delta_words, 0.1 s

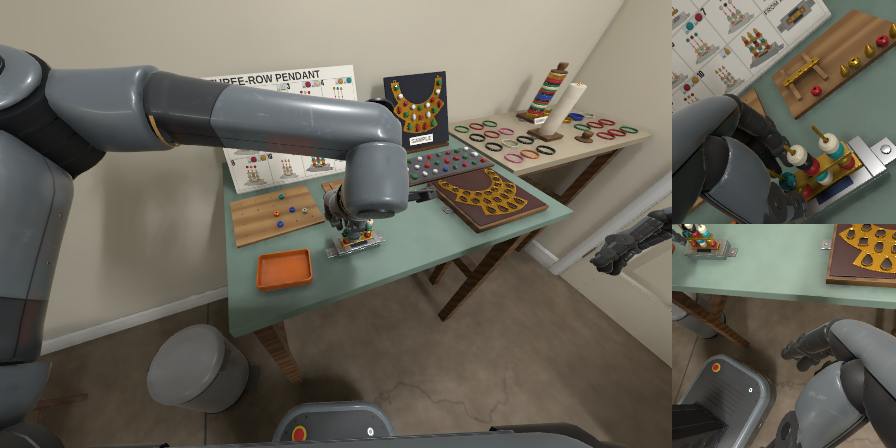R 426 253 150, -44 65 -62, -28 56 78, 96, tips 17 -13 122, 29 106 123, 6 107 125, -18 107 121. L 26 350 321, 0 100 1, 35 1 -94, 23, tips 16 -27 124, 25 -67 124, 6 -67 125, -13 -40 66. Base. Head -2 46. Camera 1267, 0 72 69, 100 0 0

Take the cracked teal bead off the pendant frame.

R right 0 L right 0 close 3t500497500i500501501m500503500r500500500 B500500500
